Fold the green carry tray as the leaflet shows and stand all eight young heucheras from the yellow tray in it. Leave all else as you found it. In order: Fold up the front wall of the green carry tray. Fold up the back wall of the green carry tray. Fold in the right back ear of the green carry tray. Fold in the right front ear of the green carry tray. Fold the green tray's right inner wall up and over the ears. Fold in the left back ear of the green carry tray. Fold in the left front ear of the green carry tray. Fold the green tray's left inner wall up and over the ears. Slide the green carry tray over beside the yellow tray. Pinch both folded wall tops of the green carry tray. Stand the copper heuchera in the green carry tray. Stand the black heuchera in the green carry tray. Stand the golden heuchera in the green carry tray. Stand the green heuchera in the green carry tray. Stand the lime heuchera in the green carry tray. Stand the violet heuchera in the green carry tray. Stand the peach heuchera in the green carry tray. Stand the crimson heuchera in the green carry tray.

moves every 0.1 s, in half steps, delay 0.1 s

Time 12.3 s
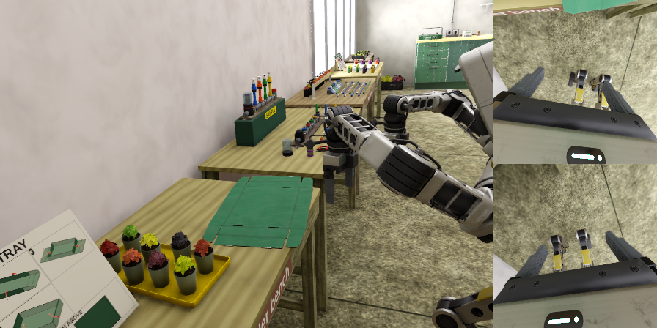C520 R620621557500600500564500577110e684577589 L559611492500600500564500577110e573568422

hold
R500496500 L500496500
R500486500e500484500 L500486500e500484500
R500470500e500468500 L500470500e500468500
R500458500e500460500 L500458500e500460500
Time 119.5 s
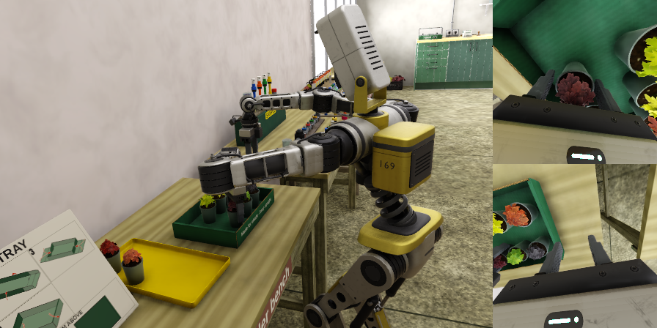C520 R500620609500600500542500591050e572569612 L481649542499600499460500592074e476581471

hold
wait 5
Re500500500 L499464498e502484493
L498428499e503474489
L497410497
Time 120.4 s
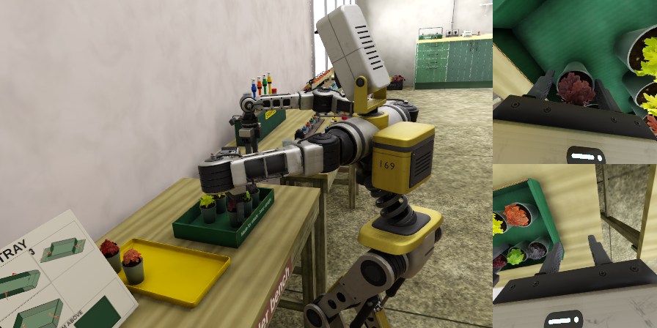C520 R500620609500600500542500591050e572569612 L481645542499600500460500592074e476580471

L489408491
L467430470
L444458447499500502500
L430482432497500505500
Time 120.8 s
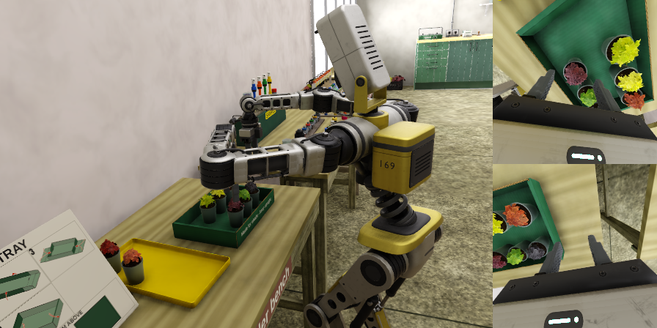C520 R500620609500600500542500591050e572568612 L476626537499600500461500592074e479576464

L425496429497500505500
L425502429497500505500
L425502429497500505500
L425502429497500505500
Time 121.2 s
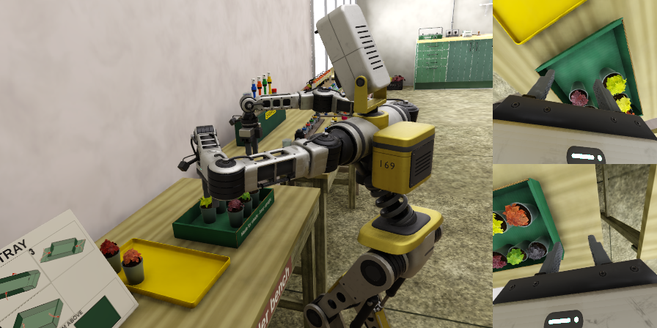C520 R500620609500600500542500591050e572568612 L462624523496600498461500592074e484578455

L425502429498500507500
L425500429498500507500
L425500431497500505500
L425500431497500505500
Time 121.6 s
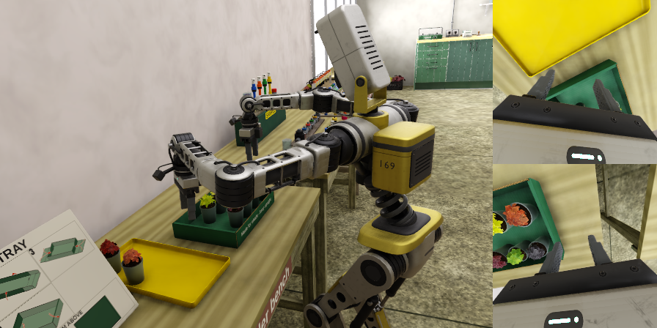C520 R500620609500600500542500591050e572568612 L445625507492600497461500592074e488579449

L425500429498500507500
L425502429498500507500
L425502429497500505500
L425500431497500505500
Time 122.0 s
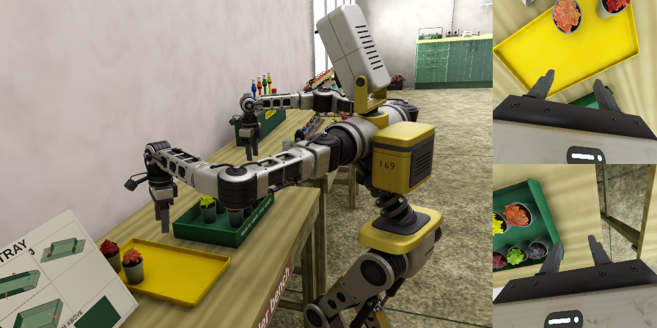C520 R500620609500600500542500591050e572568612 L428625491488599495461500592074e489580448

L426500433498500507500
L437500443497500505500
L451500457497500505500
L473500478
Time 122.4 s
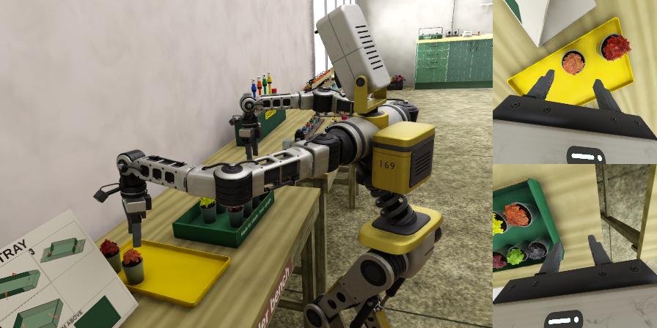C520 R500620609500600500542500591050e572568612 L413625476486599494460500592074e486579451

L492498494
hold
L499500502
hold
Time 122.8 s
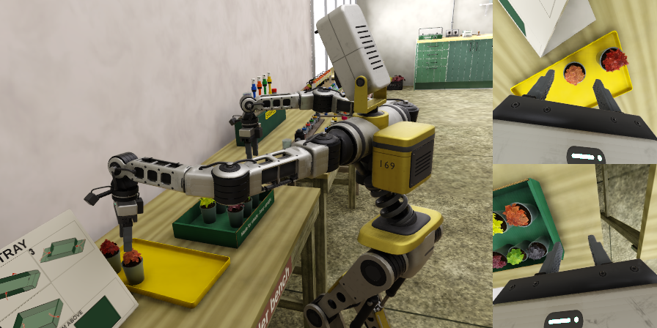C520 R500620609500600500542500591050e572568612 L409625473484598493461500592074e485579453

L501506502
L502526501
L502552501
L501568504
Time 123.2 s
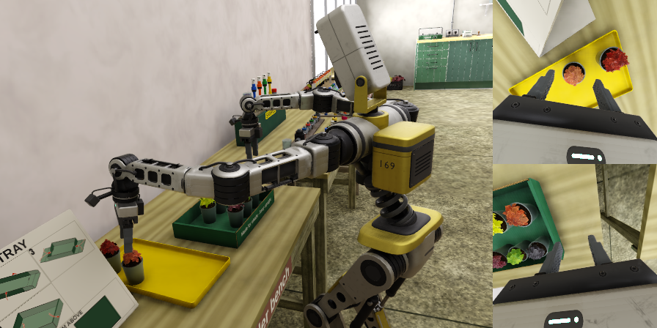C520 R500620609500600500542500591050e572568612 L409627474484598493461500592074e485579452

L503572503500500500497
L503566503
L503554503
L502530501
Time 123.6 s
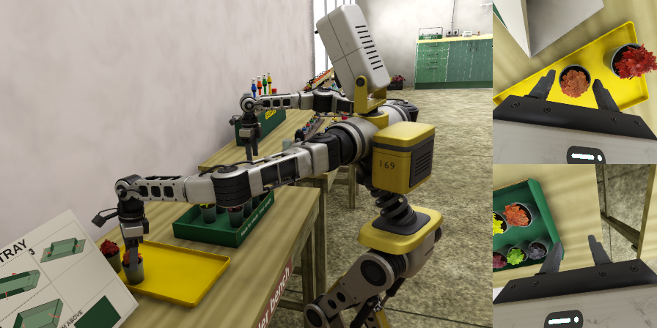C520 R500620609500600500542500591050e572568612 L410643474484598493461500592071e485581452

hold
L500500500
L500500500500500500497
hold
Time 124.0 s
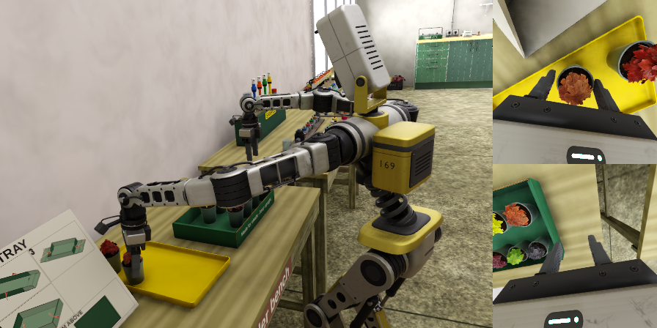C520 R500620609500600500542500591050e572568612 L410647475484598493461500592071e485581453

L500498500500500500497
hold
L500500500500500500497
hold
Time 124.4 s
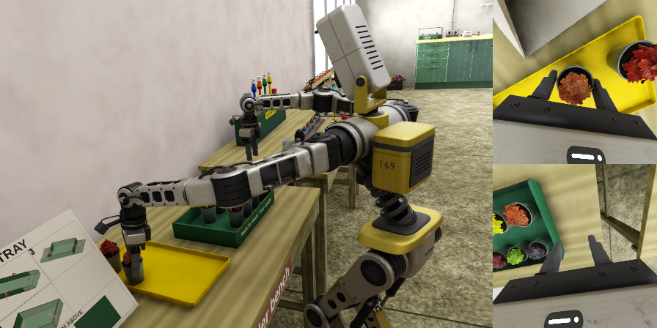C520 R500620609500600500542500591050e572568612 L410646475484598493461500592065e485581453

L500500500500500500497
hold
L500500500500500500497
hold
L500496500
